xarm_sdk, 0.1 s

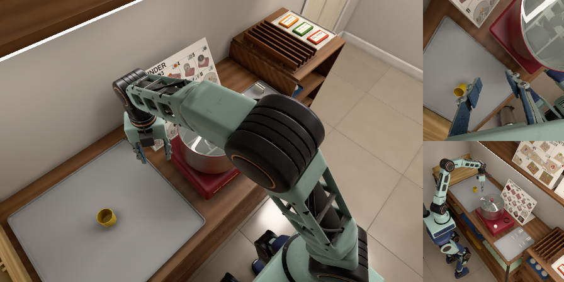R 533 105 243, -2 -1 -100, -54 -84 1, 61. Base. Camera 156 267 926, 37 -40 -84, -69 -72 4
arm.set_servo_cartesian([533.2, 105.4, 243.3, 179.1, 0.7, -32.5])
arm.set_gripper_position(377)
base.move(0.0, 0.0, 0.0)

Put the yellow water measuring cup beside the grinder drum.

arm.set_servo_cartesian([540.6, 155.5, 210.8, 179.7, 0.1, -33.0])
arm.set_gripper_position(393)
base.move(-0.1, 0.1, 0.0)
